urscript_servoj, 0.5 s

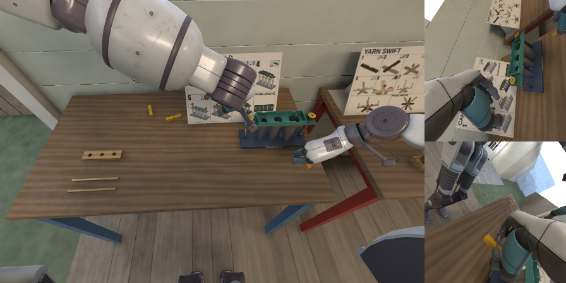R joints 40 87 -60 122 115 -41 -100, 423 -339 113, 36 10 -93, -25 97 1, 1, tips 24 42 133, 27 72 135, 9 55 83. L joints 113 19 -117 124 42 -71 66, 556 -80 243, 33 33 -88, -70 71 0, 36, tips 22 -30 153, 34 -86 154, 9 -86 154. Torso joints 566. Base. Head -3 55. Camera 103 -4 695, 57 -3 -82, -5 -100 0
servoj([0.6970, 1.5248, -1.0558, 2.1288, 2.0058, -0.7192, -1.7539]) # right
rq_move(252) # right
set_thumb([0.024, 0.042, 0.133]) # right
set_index([0.027, 0.072, 0.135]) # right
set_middle([0.009, 0.055, 0.083]) # right
servoj([1.9693, 0.3310, -2.0468, 2.1611, 0.7271, -1.2312, 1.1603]) # left
rq_move(178) # left
set_thumb([0.022, -0.030, 0.153]) # left
set_index([0.034, -0.086, 0.154]) # left
set_middle([0.009, -0.086, 0.154]) # left
set_torso([0.566])
set_base([0.000, 0.000, 0.0000])
set_head([-0.0533, 0.9612])

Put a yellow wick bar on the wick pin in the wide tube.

servoj([0.8100, 1.4317, -0.9426, 2.0203, 1.9625, -0.8211, -1.4956]) # right
rq_move(255) # right
set_thumb([0.024, 0.045, 0.132]) # right
set_index([0.027, 0.070, 0.134]) # right
set_middle([0.009, 0.055, 0.082]) # right
servoj([1.9693, 0.3314, -2.0468, 2.1604, 0.7272, -1.2302, 1.1597]) # left
set_middle([0.008, -0.086, 0.154]) # left
set_base([0.000, 0.000, 0.0001])
set_head([-0.0529, 0.9596])
